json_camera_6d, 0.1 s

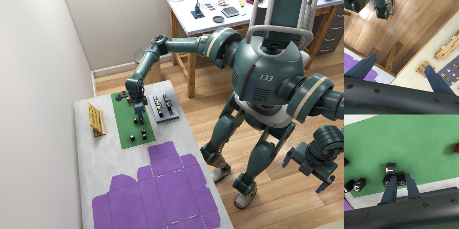R -161 3 1308, 4 64 77, -27 -73 62, 21. L 418 199 840, 4 64 77, 66 56 -50, 110. Base. Camera 1031, -4 -64 -77
{"right": {"position": [-0.161, 0.003, 1.308], "rotation": [-0.961, 0.233, -0.149, -0.274, -0.732, 0.623], "gripper": 0.021}, "left": {"position": [0.418, 0.199, 0.840], "rotation": [0.752, -0.527, 0.397, 0.658, 0.562, -0.501], "gripper": 0.110}, "base": [0.000, 0.000, 0.000]}

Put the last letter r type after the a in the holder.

{"right": {"position": [-0.160, 0.003, 1.308], "rotation": [-0.961, 0.233, -0.149, -0.274, -0.732, 0.623], "gripper": 0.009}, "left": {"position": [0.418, 0.199, 0.840], "rotation": [0.752, -0.527, 0.397, 0.658, 0.562, -0.501], "gripper": 0.110}, "base": [0.000, 0.000, 0.000]}
